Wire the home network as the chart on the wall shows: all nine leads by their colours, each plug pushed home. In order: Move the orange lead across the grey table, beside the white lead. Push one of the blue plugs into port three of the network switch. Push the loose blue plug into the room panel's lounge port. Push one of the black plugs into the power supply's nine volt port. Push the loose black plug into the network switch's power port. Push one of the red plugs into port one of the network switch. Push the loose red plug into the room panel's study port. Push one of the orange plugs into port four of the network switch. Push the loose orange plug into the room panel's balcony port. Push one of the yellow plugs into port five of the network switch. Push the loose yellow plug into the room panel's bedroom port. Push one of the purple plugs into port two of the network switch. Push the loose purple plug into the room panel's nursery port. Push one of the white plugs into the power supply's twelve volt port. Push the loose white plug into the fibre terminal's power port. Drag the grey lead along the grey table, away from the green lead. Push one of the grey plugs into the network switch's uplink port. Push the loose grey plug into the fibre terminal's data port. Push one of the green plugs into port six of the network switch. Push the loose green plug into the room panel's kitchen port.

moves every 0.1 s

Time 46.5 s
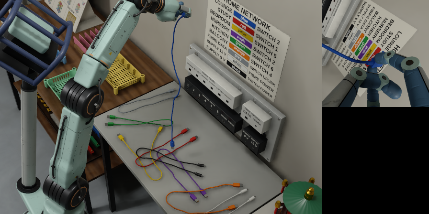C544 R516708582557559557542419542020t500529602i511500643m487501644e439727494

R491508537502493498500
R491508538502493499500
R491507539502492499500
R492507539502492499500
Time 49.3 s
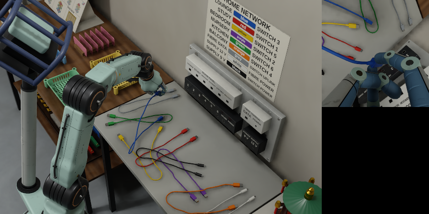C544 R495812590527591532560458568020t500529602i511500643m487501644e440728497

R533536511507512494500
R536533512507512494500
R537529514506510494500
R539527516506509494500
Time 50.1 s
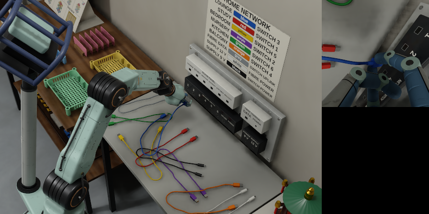C544 R525836602547581535568441545020t500528602i511500643m487501644e455742517

R510504506
hold
hold
hold
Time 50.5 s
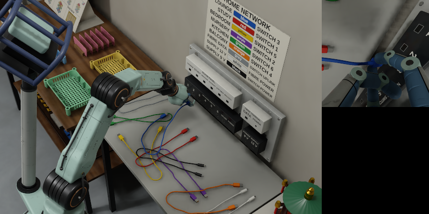C544 R528837604548580535567441544020t500529602i511500643m487501644e457744519

R501500500500501499500
R503500501
R504500502499501498500
R504500503
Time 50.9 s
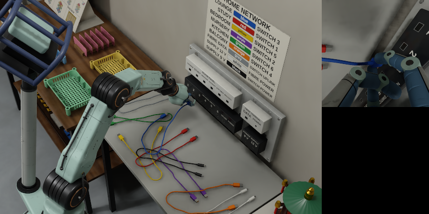C544 R529837604550580534567440544020t500529602i511500643m487501644e457745520

R504499503499500498500
R504499502499500498500
R504500502500501498500
R504501502500501498500
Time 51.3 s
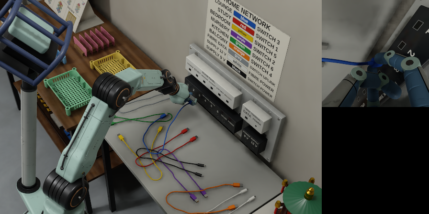C544 R531836605552579533565438544020t500529602i511500643m487501644e457746521

R504500503499501498500
R504500503
R504500502500500499500
R504500502500500499500
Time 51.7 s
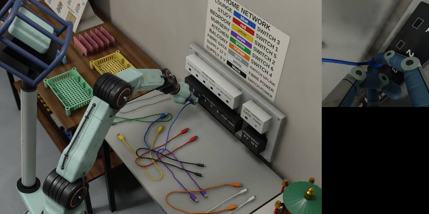C544 R533837606554578532565437544020t500529602i511500643m487501644e458747522

R504500503
R504500503
R504500503
R504501503
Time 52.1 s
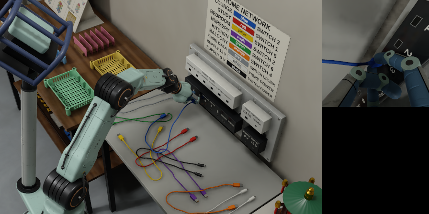C544 R534837607554578532564437544020t500528602i511500643m486501644e459748523

R505501503
R506500503
R506500503
R505501503
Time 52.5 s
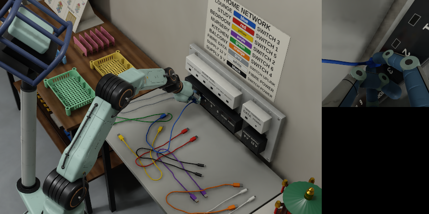C544 R536837608554578532564437544020t500529602i511497642m486498643e459750524

R506501504
R507501505
R507502505
R508502505
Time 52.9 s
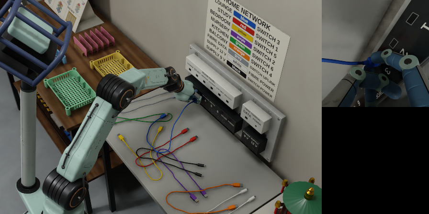C544 R537836609554578532564437544021t500529602i511494640m486495642e460751525

R509501505
R509501505
R508502505
R509502506
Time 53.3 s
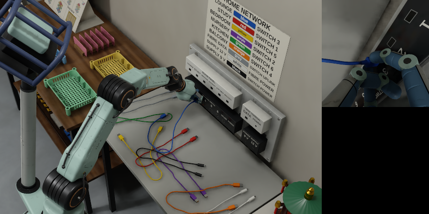C544 R538836610554578531564437544022t500528602i511492639m486493641e461752526

R509502506
hold
R501501501500500500500
R501502501
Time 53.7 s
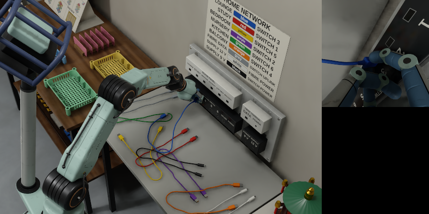C544 R539836610554578531565438544023t500529602i511492640m486492641e461752526

hold
hold
hold
hold
R500502499500500499500
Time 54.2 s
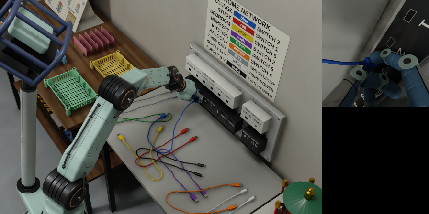C544 R539836610554578531565438544022t500528602i511493640m486493641e461752526

R497502497
R495502496
R494502496
R495502497
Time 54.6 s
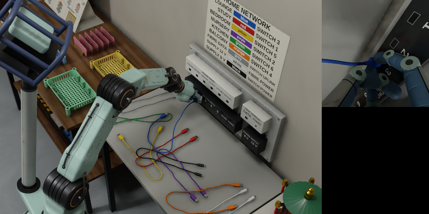C544 R537837609555578532564437544020t500529602i512500643m487500644e460750525

hold
hold
R499500499
hold
Ri495501496m504501497
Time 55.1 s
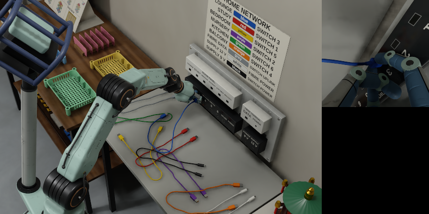C544 R537837609555578531564437544020t500529602i511501643m487501644e460750525

Ri510506498m490506498
Ri510506498m490506498
Ri511506498m489506498
Ri508506502m494505502
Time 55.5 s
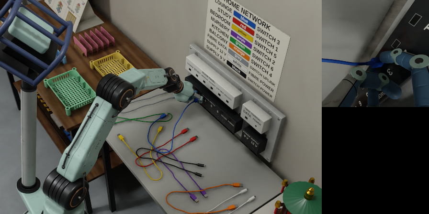C544 R536837609555578531564437544033t500529602i520507641m478507642e460750525

Ri501504504m501503503
Ri497502505m505502504
hold
Ri496500502m504500502
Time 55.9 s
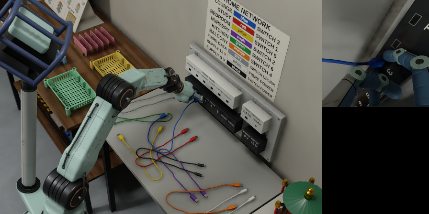C544 R536837609555578531564437544034t500529602i521511646m479511646e460750525

hold
Rm502500500
hold
hold
R494491497
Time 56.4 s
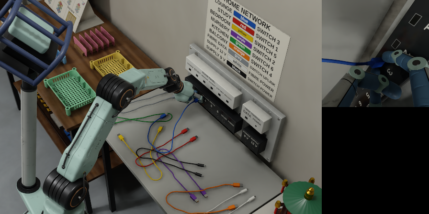C544 R536837609555578531564437544032t500529602i519511646m482510647e460750525

R487481493
R474474490500499501500
R463476490500498501500
R452487493500497502500
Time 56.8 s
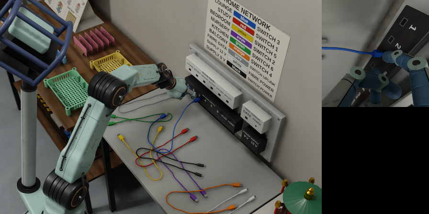C544 R526828605554578532564437545031t500529602i519511646m482510646e453742518

R445502497500495503500
R446520500500494504500
R453534503499494504500
R465542504499496503500
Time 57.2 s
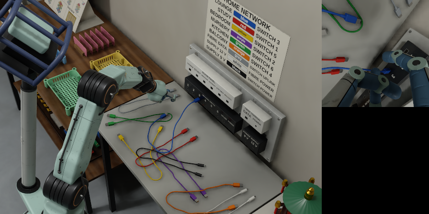C544 R503835605548580536563440550032t500529602i519511646m482510646e447738515

R477542503500498502500
R488535501
R495524500500499501500
R498512500
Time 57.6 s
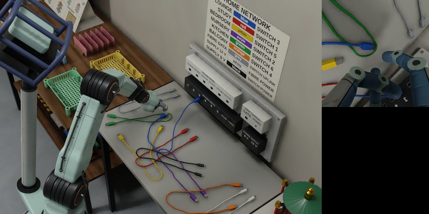C544 R497849606546581537563441551032t500529602i519511646m482510646e448742521

hold
hold
hold
R502507499500499500500
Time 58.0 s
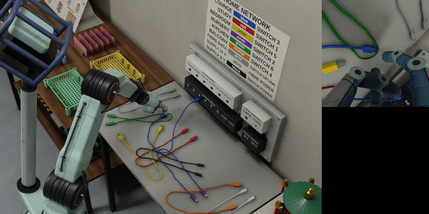C544 R497850606545581537563441551031t500528602i519511646m482510646e448742522

R503515498500497500500
R503521497500497500500
R502522497499497501500
R501519498
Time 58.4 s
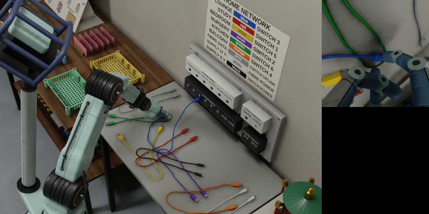C544 R498859605543582539561442554032t500529602i519511646m482510646e451745525

R501514499500499500500
hold
R500502500
hold
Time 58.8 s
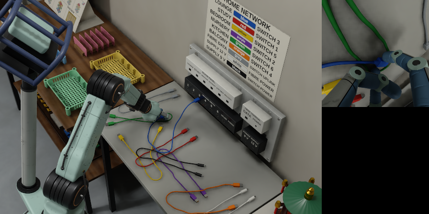C544 R498862605543581539560442555031t500529602i519511646m482510646e452747526

hold
Ri492495500m509495500
Ri481489491m519489491
Ri481489490m520489490
Ri478488486m521488486
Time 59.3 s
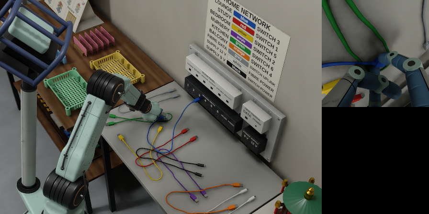C544 R498862605543581539560442555022t500529602i513505645m487505645e452747526

Ri477492485m522491485
Ri476494485m523493485
Ri477496486
hold
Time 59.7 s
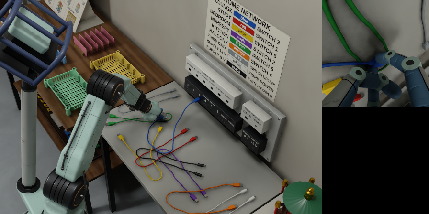C544 R498862605543581539560442555020t500528602i513501644m488502644e452747526

Rm523495486
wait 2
R500490500
R500477500
R501462501
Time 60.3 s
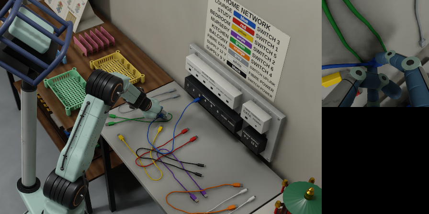C544 R498857605543581539560442555020t500529602i512501643m488501644e451744524

R502453501500501500500
R504445503500502499500
R506441505501503499500
R508440507501504499500
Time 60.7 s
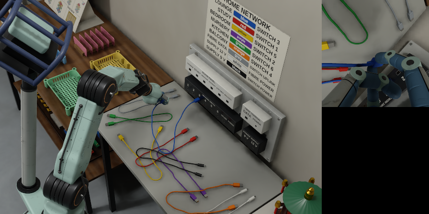C544 R500834606545581539561441552020t500528602i512501643m487501644e446737514

R512441509501505499500
R518444514501506499500
R523451518501506499500
R529468522501506499500
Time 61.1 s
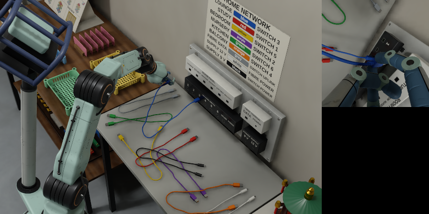C544 R507810611548580536565440547020t500529602i512501643m487501644e445735512

R532486523501504499500
R527500519500502499500
R518505512
R509504506
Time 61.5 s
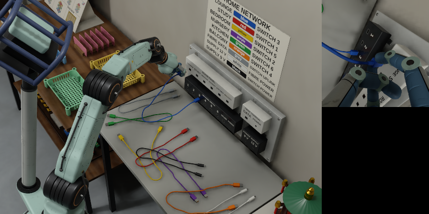C544 R518807619550580534566440544020t500529602i512501643m487501644e450742521

hold
hold
hold
hold
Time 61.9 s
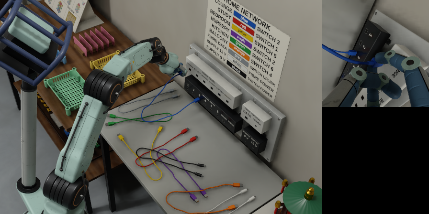C544 R519807620550579534566439544020t500528602i512501643m487501644e450743522

hold
hold
hold
hold
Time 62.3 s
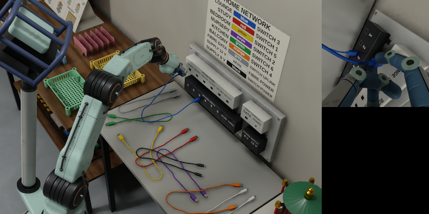C544 R519807620550579534566439544020t500529602i512501643m487501644e450743522

hold
hold
hold
hold
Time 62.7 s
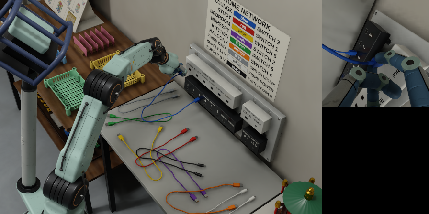C544 R519807620550579534566439544020t500528602i512501643m487501644e450743522

hold
hold
hold
hold
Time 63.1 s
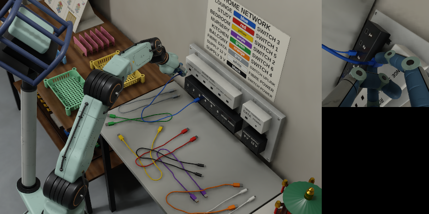C544 R519807620550579534566439544020t500529602i512501643m487501644e450743522

hold
hold
R501500501
R503500502500500499500
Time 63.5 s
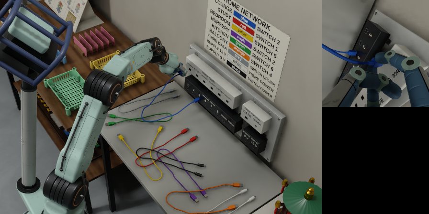C544 R519807620550579534566439544020t500529602i512501643m487501644e450743522

R504500502
R504499502501500499500
R504499503501500498500
R504499503
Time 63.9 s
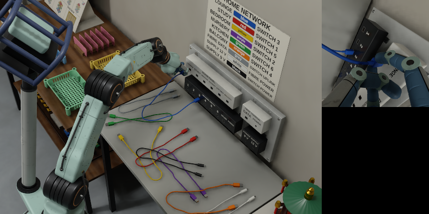C544 R521807621552578535565437543020t500529602i512501643m487501644e451744523

R503500503
R504500503
R504500503
R504500502
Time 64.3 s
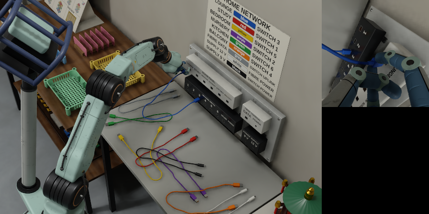C544 R523807622553578535564437543020t500529602i512501643m487501644e452745524

R504500502
R504501503
R504501504
R505501504
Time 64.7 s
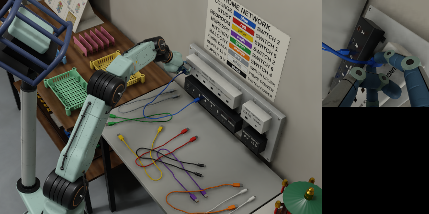C544 R524807623552578535564437543020t500528602i512499642m488498643e452746525

R506501504
R507501504
R507501504
R507501504
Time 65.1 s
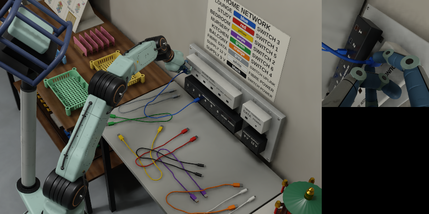C544 R525807624552578535564437543020t500529602i513497641m488496641e453748526

R508502504
R508502505
R509502505500500499500
R510502506
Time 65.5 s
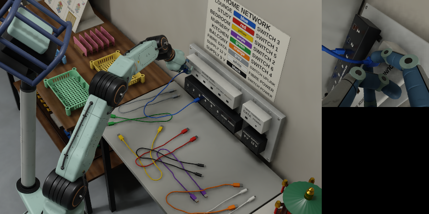C544 R526806625553577535564437544022t500529602i513493640m488492640e454749527

R510503506
R508502504
R507502504
hold
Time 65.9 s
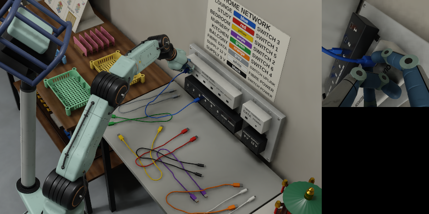C544 R528807626553578535564437544022t500529602i512494640m488491640e455751529

hold
hold
hold
hold
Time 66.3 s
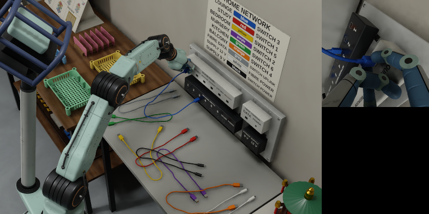C544 R528807626553578535564437544023t500529602i512494640m488491639e455751529

R505502502
R501502499
R497502497
R497502497
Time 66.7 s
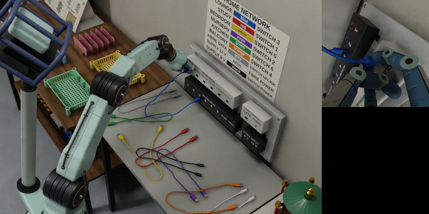C544 R527807625553577535564436544021t500528602i513497641m488494641e454749528

hold
hold
hold
Ri510506498m489507499
Rm490506498
